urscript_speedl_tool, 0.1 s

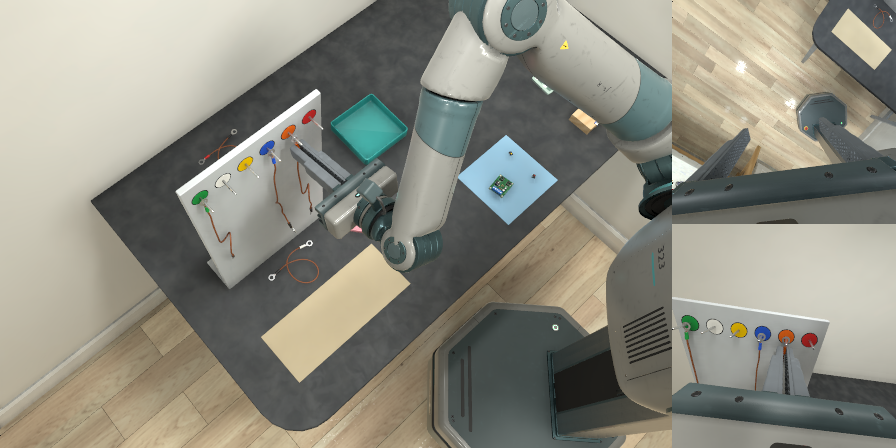R -47 866 492, -64 24 73, 75 0 66, 5. L 235 794 -152, 0 100 0, 7 0 100, 128. Base. Camera 1294, 1 92 39, 100 -1 0

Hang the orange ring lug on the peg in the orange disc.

speedl(in_tool([0.000, 0.000, 0.000, 0.00, 0.00, 0.00]), a=5) # right
rq_move(255) # right
speedl(in_tool([0.000, 0.000, 0.000, 0.00, 0.00, 0.00]), a=5) # left
rq_move(0) # left
set_base([0.000, 0.000, 0.00])
